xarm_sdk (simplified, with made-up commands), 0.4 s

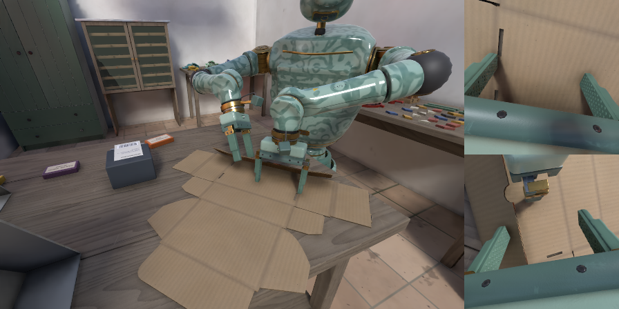R 611 -36 73, 27 45 -85, 93 13 36, 91. L 605 74 16, 12 2 -99, 13 -99 0, 110. Base. Camera 1064 240 365, -72 -50 -48, -57 82 -1
right.set_servo_cartesian([610.7, -35.8, 73.3, 157.3, -22.6, 106.9])
right.set_gripper_position(704)
left.set_servo_cartesian([605.3, 73.6, 15.7, -179.9, -6.7, 7.6])
left.set_gripper_position(848)
base.move(0.0, 0.0, 0.0)

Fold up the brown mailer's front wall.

right.set_servo_cartesian([615.2, -36.0, 69.7, 156.5, -22.4, 107.0])
right.set_gripper_position(698)
left.set_servo_cartesian([604.6, 73.5, 0.2, -179.7, -6.2, 7.1])
left.set_gripper_position(850)
base.move(0.1, 0.1, 0.0)
